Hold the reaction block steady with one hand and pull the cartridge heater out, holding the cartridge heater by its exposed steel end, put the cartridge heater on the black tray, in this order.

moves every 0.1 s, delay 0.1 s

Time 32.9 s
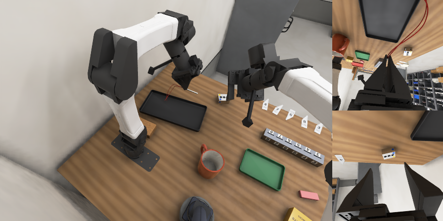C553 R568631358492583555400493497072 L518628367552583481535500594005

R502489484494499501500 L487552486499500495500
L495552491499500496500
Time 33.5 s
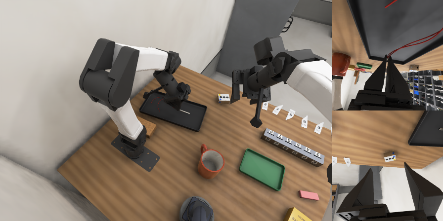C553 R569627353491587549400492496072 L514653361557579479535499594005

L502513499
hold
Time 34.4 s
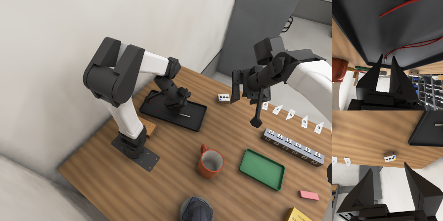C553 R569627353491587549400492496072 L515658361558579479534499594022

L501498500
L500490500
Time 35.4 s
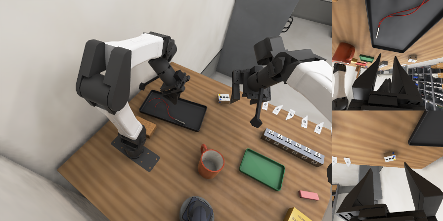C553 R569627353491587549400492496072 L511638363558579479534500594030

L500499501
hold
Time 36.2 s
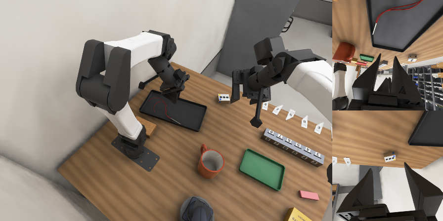C553 R569627353491587549400492496072 L511638363558579479534499594030

hold
hold
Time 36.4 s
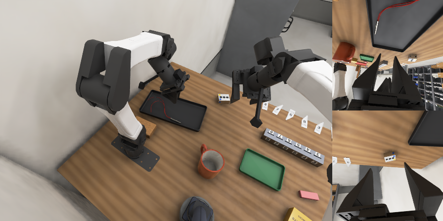C553 R569627353491587549400492496072 L511638363558579479534499594030

hold
hold
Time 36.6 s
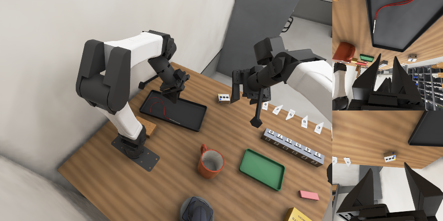C553 R569627353491587549400492496072 L511638363558579479534499594030

hold
hold
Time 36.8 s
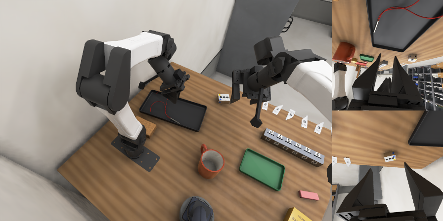C553 R569627353491587549400492496072 L511638363558579479534499594030

hold
hold
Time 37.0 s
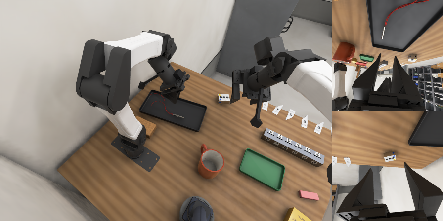C553 R569627353491587549400492496072 L511638363558579479534499594030

hold
hold
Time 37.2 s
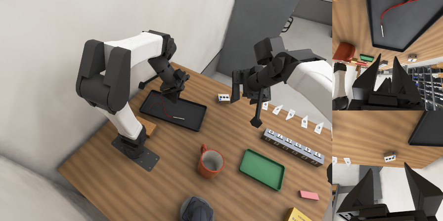C553 R569627353491587549400492496072 L511638363558579479534499594030

done
